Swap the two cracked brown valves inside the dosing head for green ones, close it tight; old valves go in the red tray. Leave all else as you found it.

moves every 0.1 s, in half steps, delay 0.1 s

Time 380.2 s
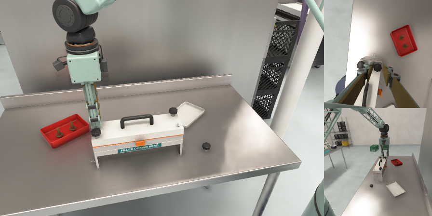C535 R443620414500600500470500595038e539475381

R500500500500416500500
R502500499500416500500
R500500500500418500500
R500500500500418500500
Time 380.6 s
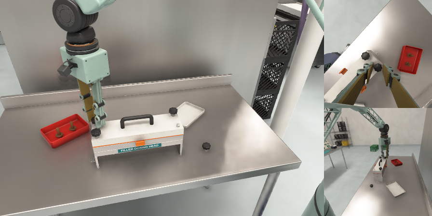C535 R443620414500600500420500560038e539475381

R500500500500418500500
R500500500500418500500
R500500500500418500500
R500500500500418500500
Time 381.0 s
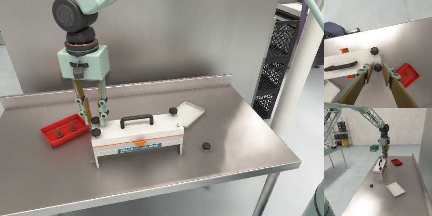C535 R443620414500600500400500503038e539475381

R500500500500416500500
R500500500500416500500
R500500500500418500500
R500500500500418500500
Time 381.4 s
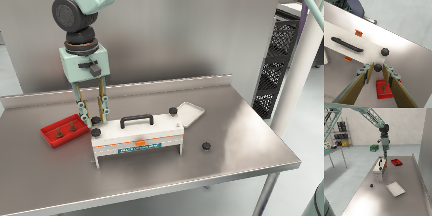C535 R443620414500600500417500444038e539475381

R500500500500428500462
R500500500500486500500
R500500500500546500500
R500500500500578500500
